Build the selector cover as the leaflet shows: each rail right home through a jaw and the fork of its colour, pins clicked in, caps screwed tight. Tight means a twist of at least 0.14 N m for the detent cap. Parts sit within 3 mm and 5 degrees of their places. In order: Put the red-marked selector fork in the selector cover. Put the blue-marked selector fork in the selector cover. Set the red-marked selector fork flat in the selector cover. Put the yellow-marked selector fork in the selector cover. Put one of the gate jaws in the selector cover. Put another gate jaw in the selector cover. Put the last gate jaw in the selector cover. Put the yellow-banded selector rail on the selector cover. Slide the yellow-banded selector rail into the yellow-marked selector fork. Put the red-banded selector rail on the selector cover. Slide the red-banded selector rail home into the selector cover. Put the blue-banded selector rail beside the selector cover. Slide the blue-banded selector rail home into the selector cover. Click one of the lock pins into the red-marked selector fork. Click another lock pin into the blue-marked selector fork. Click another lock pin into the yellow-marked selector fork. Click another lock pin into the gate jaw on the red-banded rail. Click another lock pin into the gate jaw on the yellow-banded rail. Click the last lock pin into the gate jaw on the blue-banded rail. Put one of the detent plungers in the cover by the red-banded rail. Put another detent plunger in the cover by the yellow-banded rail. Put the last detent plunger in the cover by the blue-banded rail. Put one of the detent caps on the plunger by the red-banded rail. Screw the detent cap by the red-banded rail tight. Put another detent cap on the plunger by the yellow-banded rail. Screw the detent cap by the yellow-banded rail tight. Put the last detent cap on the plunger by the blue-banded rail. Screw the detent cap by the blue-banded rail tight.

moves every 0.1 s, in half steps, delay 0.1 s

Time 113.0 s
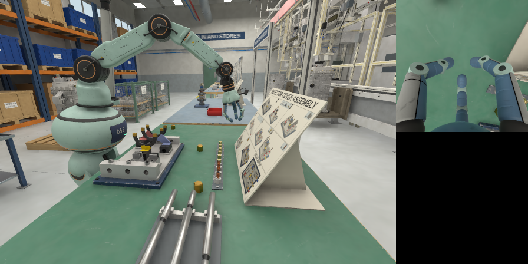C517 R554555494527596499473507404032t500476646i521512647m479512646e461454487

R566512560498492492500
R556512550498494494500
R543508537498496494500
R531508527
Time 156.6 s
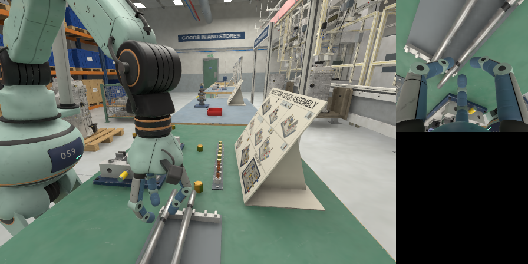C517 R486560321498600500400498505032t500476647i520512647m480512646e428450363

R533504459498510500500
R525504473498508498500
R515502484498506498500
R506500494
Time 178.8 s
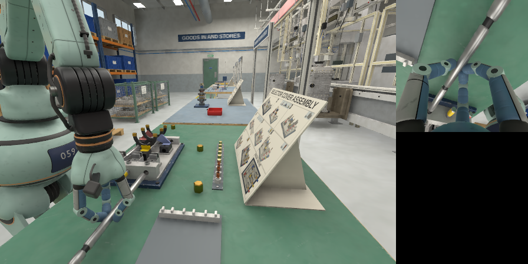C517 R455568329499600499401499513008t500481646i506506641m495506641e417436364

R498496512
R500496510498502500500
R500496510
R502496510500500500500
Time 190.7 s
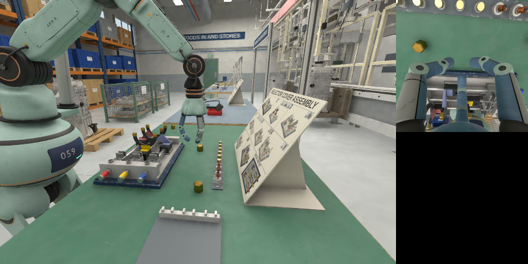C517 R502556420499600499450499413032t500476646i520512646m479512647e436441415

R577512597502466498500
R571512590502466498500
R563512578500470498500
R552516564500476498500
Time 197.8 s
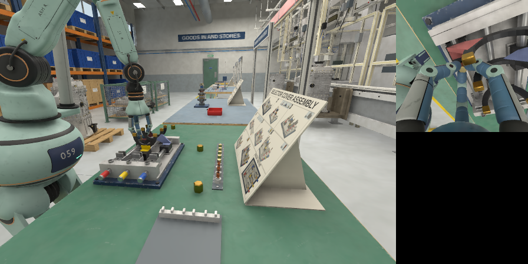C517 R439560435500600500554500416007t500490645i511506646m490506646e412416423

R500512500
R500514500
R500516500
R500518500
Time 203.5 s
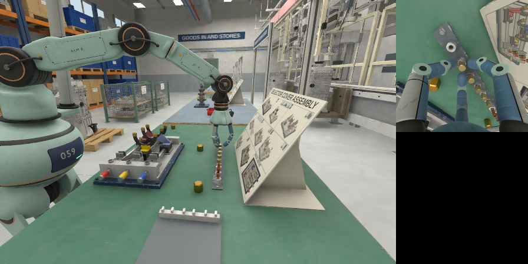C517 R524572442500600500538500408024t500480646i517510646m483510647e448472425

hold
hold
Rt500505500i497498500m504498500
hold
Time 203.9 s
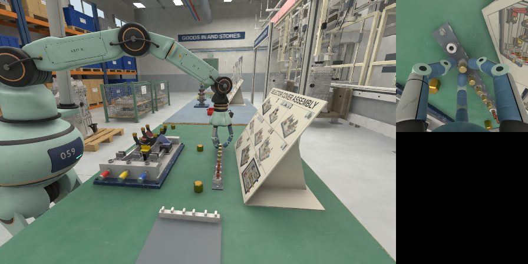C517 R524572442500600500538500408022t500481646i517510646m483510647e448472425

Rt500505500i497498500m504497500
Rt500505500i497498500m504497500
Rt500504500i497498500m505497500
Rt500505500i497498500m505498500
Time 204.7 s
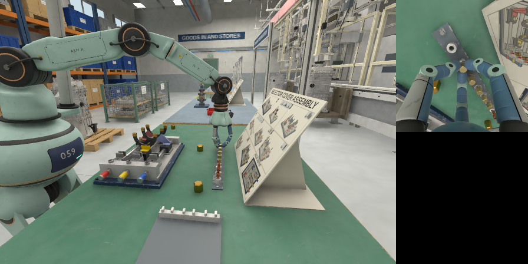C517 R524572442500600500538500408008t500490645i512507645m490506646e448472425

R500498500t500518489i476486483m524486482
R500490500t500514493i480489488m520488487
R498480498t500514492
R490470496500496500500
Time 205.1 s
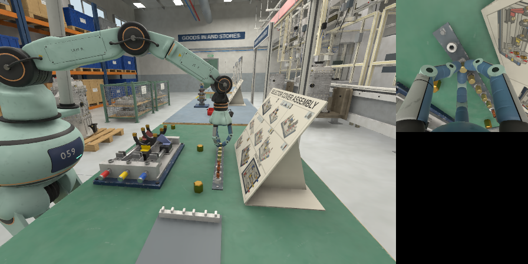C517 R524570442500600500538500408008t500490646i512506645m490506646e447470425

R474464491500490500500m520489486
R449454480500482500500
R425448471500474502500t500516491i479489486m521488485
R403442463500466502500t500518489i476487483m524486482
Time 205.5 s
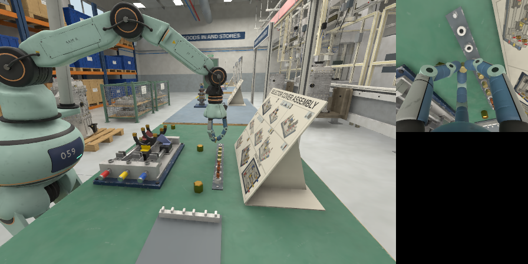C517 R514561438501600500550500413008t500490645i512506645m490506646e441452423

R391440458500462502500t500520487i473486480m526485479
R385436456500460504500t500521486i472485479m527484478
R383438456498458504500t500521487
R385442456498458504500
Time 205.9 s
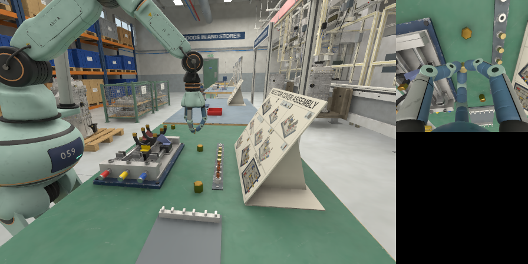C517 R490548428500600500573500431007t500490645i512507645m490505646e426428417

R389456458500460504500
R407496465500468504500
R429532472500474504500
R460554485500484502500t500518490i476487483m524487482
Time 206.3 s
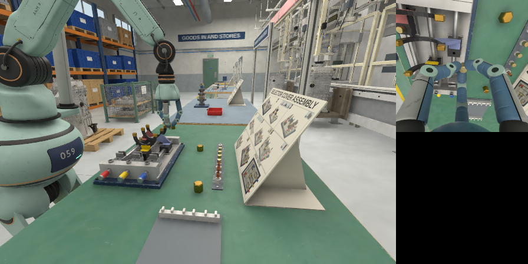C517 R470546420500600500588500452007t500490645i512507645m490505646e415417413

R484558493500494502500t500515491i478488485m522488485
R494548498t500514492i480489487m520489487
R498532500
hold
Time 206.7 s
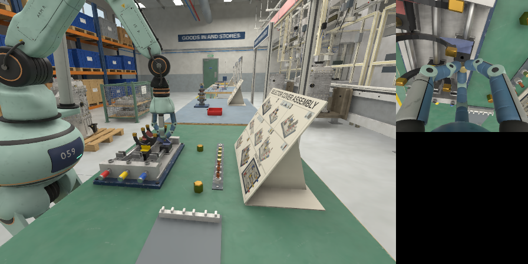C517 R467556420499600500589501454008t500490645i512507645m490506646e420422413

R500504500m520489486
R500500500
hold
hold
R500504502500500498500
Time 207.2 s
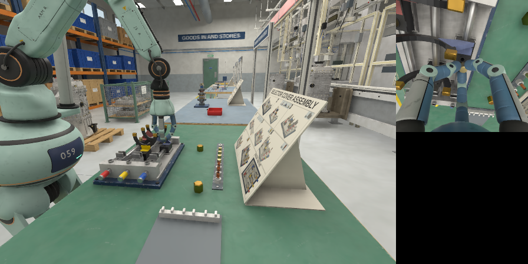C517 R467557420499600500589501454008t500490645i512507645m490506646e420422413

R498508504
R498510504500500498500
R500512502
R500512500
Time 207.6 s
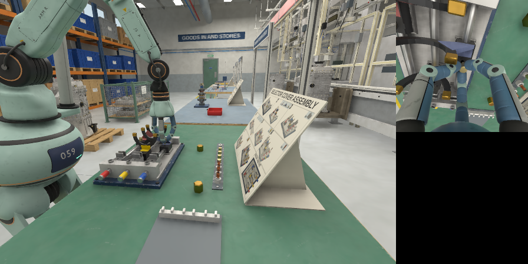C517 R467559420500600500589500454008t500490645i512507645m490506646e421423414

R500512500
R500510500
R500512500t500515491i478489485m521488485
R500514500t500518490i476487483m524487483
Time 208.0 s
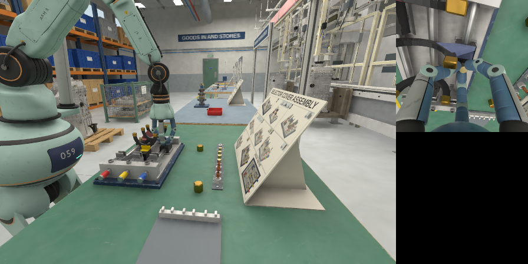C517 R467561420500600500589500454008t500490645i512507645m490506646e423424414

R500514500t501520488i473486480m526485480
R500516500t501521487i472485479m527485478
R500518500
R500516500
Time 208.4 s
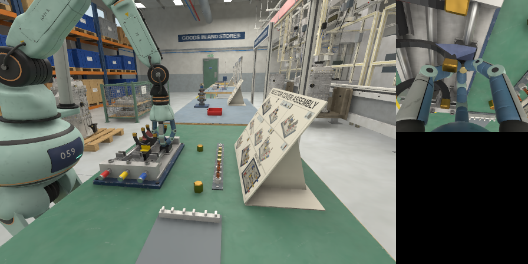C517 R467562420500600500589500454007t500490645i512507645m490505645e424425414

Rt500521487i473485480
hold
hold
R502500500
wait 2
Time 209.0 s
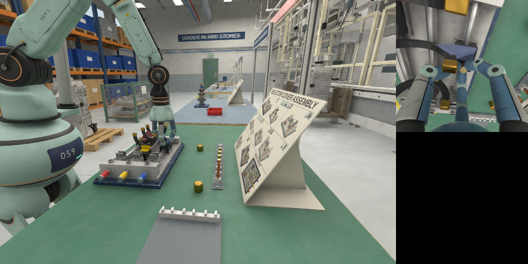C517 R467562420500600500589500454007t500490645i512506645m490505645e423425414

hold
Rt500517490i478487485m523487484
Rt500507497i491495495m509495495
Rt500499500i501500500m499500500
Rt500498500i502501500m498501500
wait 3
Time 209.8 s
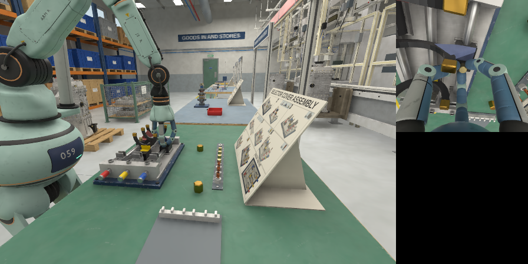C517 R467562420500600500589500454012t500487646i514507645m488506646e423425414

R500490500
R500472500
R506444502t500500499
R516424505500496500500t500498500i499500500m499501500
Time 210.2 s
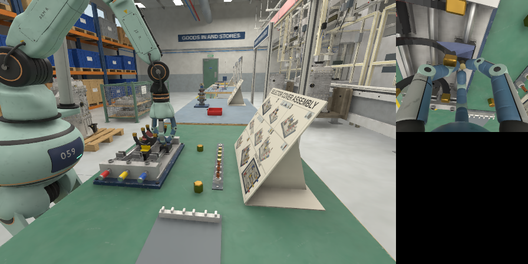C517 R468556420500600500589500454013t500487645i514507645m487506646e419422414

R552434512500490500500t500497501i500500501
R589462519500484502500t500497501i500501501m498502501
R611504522500480502500i501501501
R619536524500480502500
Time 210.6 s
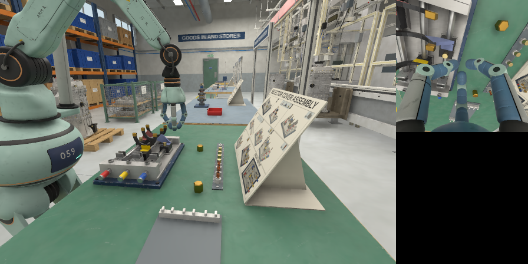C517 R484547424500600500593500464016t500484646i514508646m486508646e423424415

R617550524500480500500t500499500
R611550524500480498500
R599544521500482498500
R587540519500484498500
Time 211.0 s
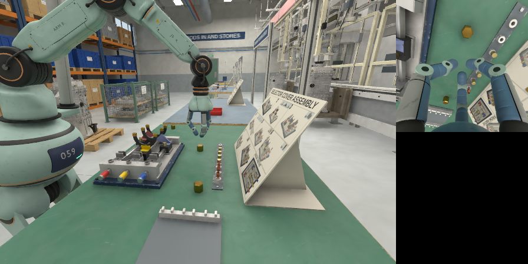C517 R508557429498600500597502478017t500483646i514508647m486508647e439445418

R572534514500486498500
R558528512500490498500
R544520509500492498500
R530514507500494498500
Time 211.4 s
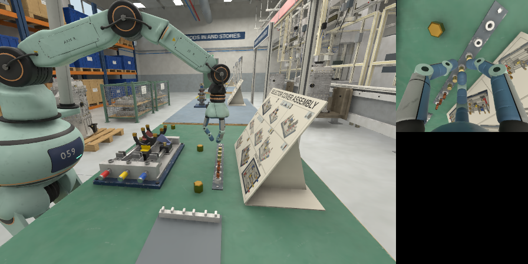C517 R521563432498600500599502486018t500483646i514508647m486508647e446461420

R516508503
hold
R500500500
hold
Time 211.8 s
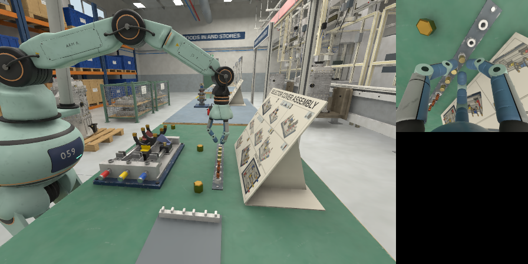C517 R523564432499600500599501487018t500483646i514508647m486508647e446464420

R500502500t500497500i503502500m497502500
R500518498
R498538498502502498500
R498542498
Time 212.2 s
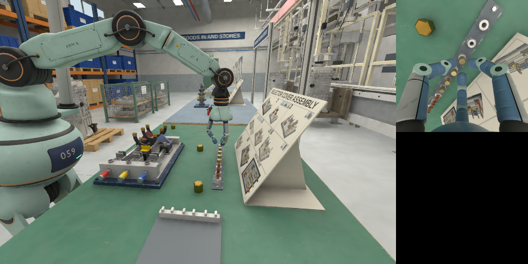C517 R523568432499600500599501487023t500480646i517510647m483510647e447466420

R500532498500500498500
R500518500
hold
hold
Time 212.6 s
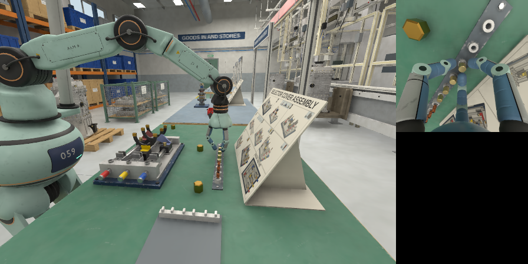C517 R523572432500600500599500487024t500480646i517510647m483510647e448468420

hold
Rt500504500i496497500m504497500
hold
Rt500504500i496497500m505497500
Rt500504501i495498500m505497500
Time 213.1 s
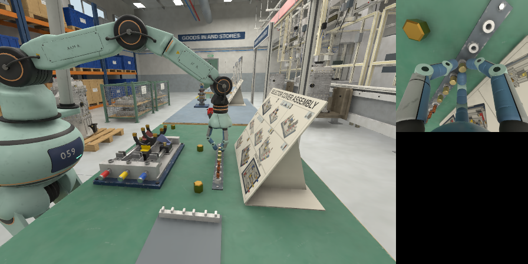C517 R523572432500600500599500487016t500484646i514508647m486508647e448468420

Rt500504501i495498500m505497500
Rt500505500i495497500m503499500
Rt500504498i495497497m506497497
Rt500513493i483491489m518490489
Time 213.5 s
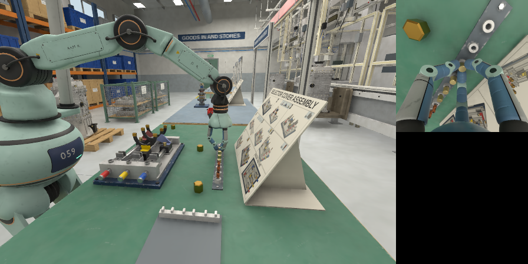C517 R523572432500600500599500487010t500487647i512507648m488506648e448468420

Rt500520487i474485479m527485479
Rt500523485i470483476m530483475
R500496500i471484477
R500488500
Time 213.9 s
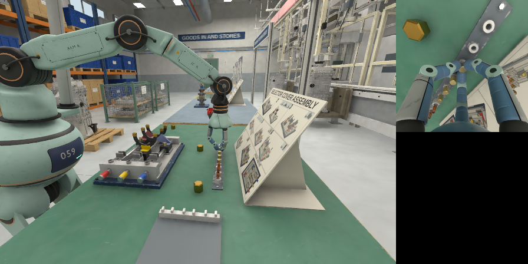C517 R523572432500600500599500487007t500489646i511506646m490506646e448468420

R500476500
R502462500
R498444498
R488424496500498502500
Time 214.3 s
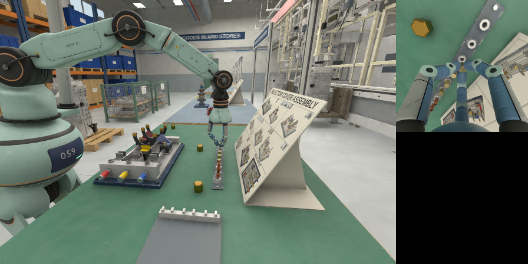C517 R523564432501600500599500487007t500489646i511506646m490506646e446462420

R466412487500492502500
R433414476500486500500
R405430465500480502500
R387454458500476502500
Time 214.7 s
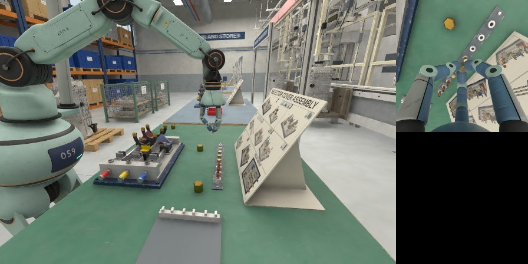C517 R510546427501600500600499497007t500489646i510506646m490506646e435440417

R379472454500474502500
R376478452500474504500
R375478454498474504500
R373478454498474504500
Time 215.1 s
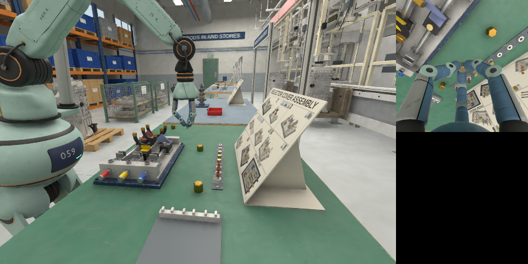C517 R483541417500600500599500516007t500489646i510506646m490506646e419421411

R375482454500474504500
R379490454500474504500
R393512460500478502500
R417542469500484502500
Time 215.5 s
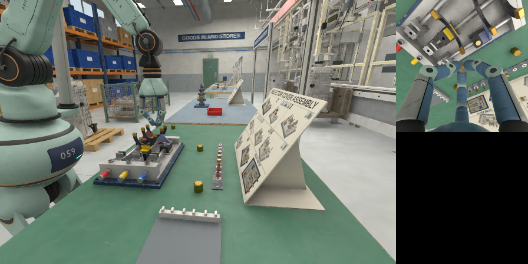C517 R458540407500600500594500534007t500489646i510506646m490506646e403410407

R449562480500490502500
R474564489498494502500
R488556496t500521487i471485477m530484476
R494542500500498502500
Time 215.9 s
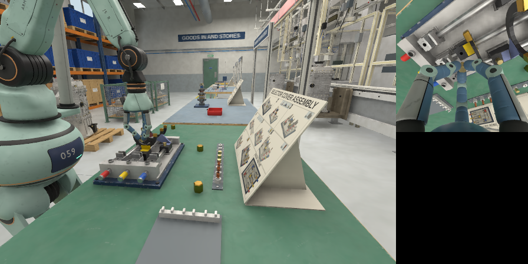C517 R451553404499600499592501538007t500489646i510506646m490506646e410414406

R498526500
hold
hold
hold
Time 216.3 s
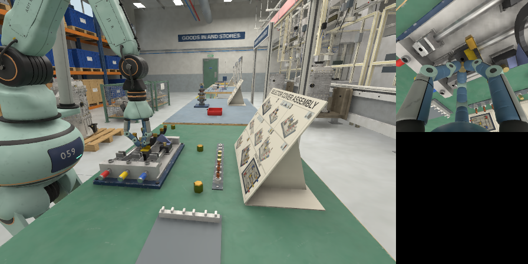C517 R450556404499600500592501539007t500489646i510506646m490506646e412416405

R498502500
R498506502500500498500
R498508502500500496500
R498510500
R500510500
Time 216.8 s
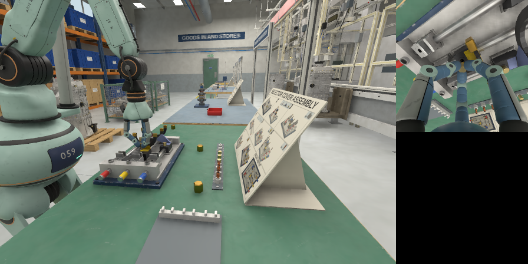C517 R450557404500600500592500539007t500489646i510506646m490506646e413416405

R500510500
R500510500m531485475
R500510500
R500510500
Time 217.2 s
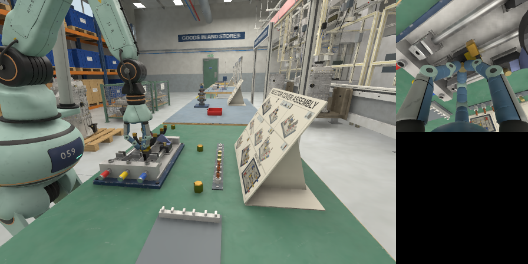C517 R450560404500600500592500539007t500489646i510506646m490506646e415418405

R500510500
R500512500
R498514500
R498516500
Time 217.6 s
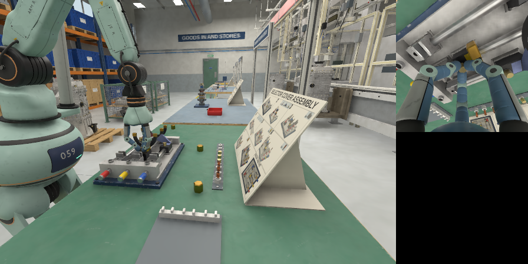C517 R450561404501600500592500539007t500489646i511506646m490506646e416419405

R498518500
R498520500t500522486i472483477m529483477
hold
hold
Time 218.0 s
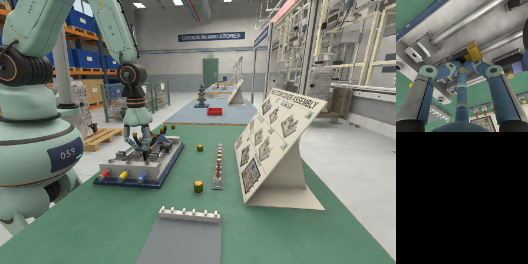C517 R450561404501600501592499539007t500489646i510506646m489505646e416419405

R500500500
hold
R500502502498500500500
hold
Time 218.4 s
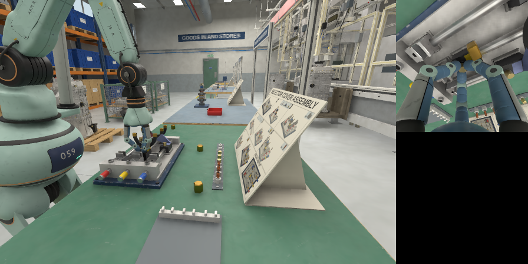C517 R450561404501600500592499539007t500489646i510506646m489505646e416419405

hold
hold
R500500500500500500500
hold
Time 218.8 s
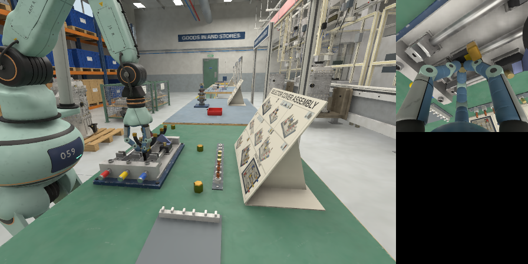C517 R450561404501600500592499539007t500489646i510506646m489505646e416419405

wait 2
Rt500514492i481490488m519489487
Rt500502499i497498499m504498499
Rt500498500i501501500m499501500
Rt500497500i503502500m497502500
hold
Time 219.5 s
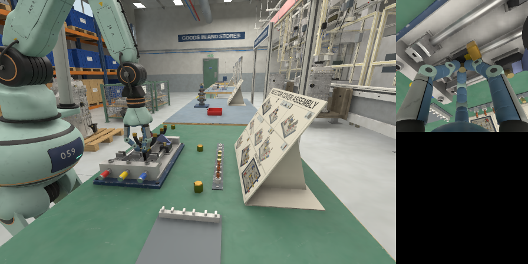C517 R450561404501600500592499539011t500487646i512507646m488506647e416419405

Ri502501500
Ri503501500
hold
R500498502i503502501
R500490502i504502501
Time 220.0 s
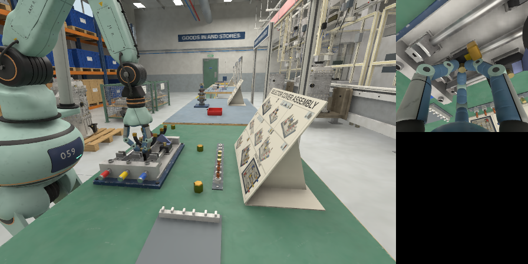C517 R450561404501600501592499539014t500485646i512507645m486508647e416419405

R498482502
R498478500i501500501
R500482500t500499500m499501500
R500490500t500498500
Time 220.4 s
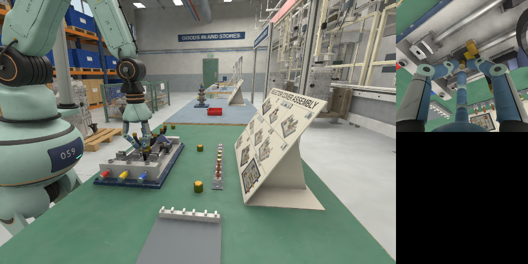C517 R450557404501600500592499539016t500485646i515508647m486508647e412416405

hold
R500500500t500499501
hold
Rt500504501i495498500m505497500
Rt500505500
Rt500506500i495498500m505497500
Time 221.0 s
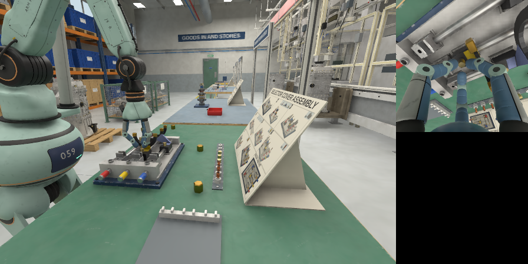C517 R450557404501600500592499539013t500486647i513507647m487507647e412416405

Rt500506500i495497500m505497500
Rt500506500i495497500m505497500
Rt500506500i495497500m506497500
R500504500t500503498i496498498m504498498
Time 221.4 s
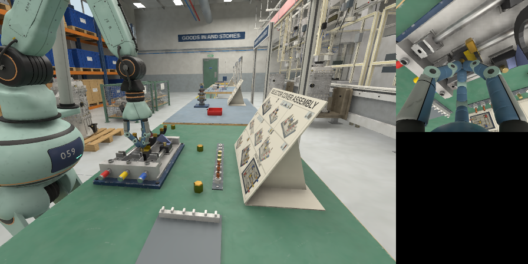C517 R450557404501600500592499539001t500492647i507505647m492504648e412416405

R500512500t500506497i494496496m507496496
R500516500t500506497i493496496m507496496
R500516500
R498518500
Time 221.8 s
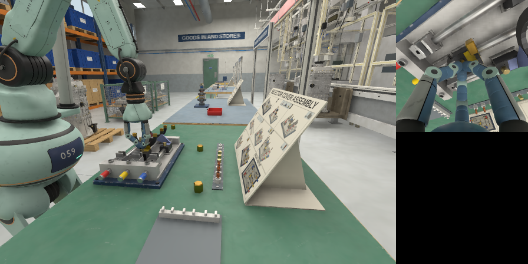C517 R450558404501600500592499539000t500493647i507504647m494504647e414417405

R498520502
R498522502500500502500t500512494i485491491m514492492
Rt500521487i475486481m524486483
Rt500526482i469482473m530483475
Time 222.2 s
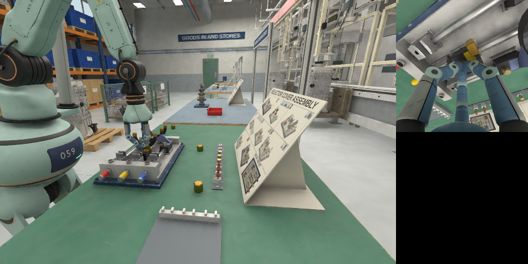C517 R450559404502600500592499539000t500494647i507504647m494503646e414417405

hold
hold
R498500500t500523484i471483475m527484477
R500474502t500511491i483490486m515491488
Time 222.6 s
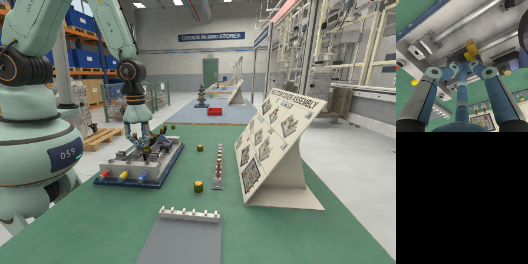C517 R450559404501600500592499539000t500495647i506504647m496503645e414417405

R506436502t500493498i502500497m496501498
R518410505500502500500t500485500i512507500m487507501
R556422512500508500500i512507501
R597454521500514502500
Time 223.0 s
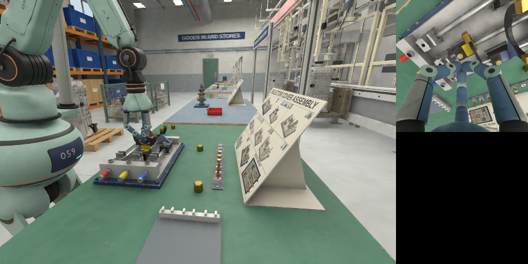C517 R453545405501600500593499537013t500484645i512507645m488506645e404411407

R623496528500518502500t500497501
R629526530500518502500
R629542532500518500500
R625542530500518498500
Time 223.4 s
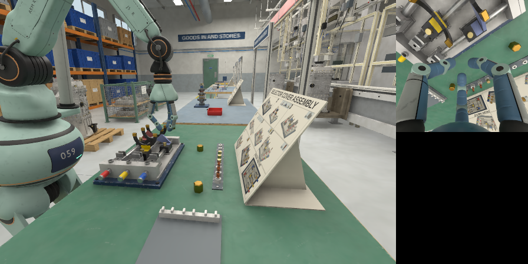C517 R479545411499600500597501525026t500479647i518510646m482510647e421423410

R625544530500518498500
R625544530500518498500
R611542526500516498500
R597540523500514498500
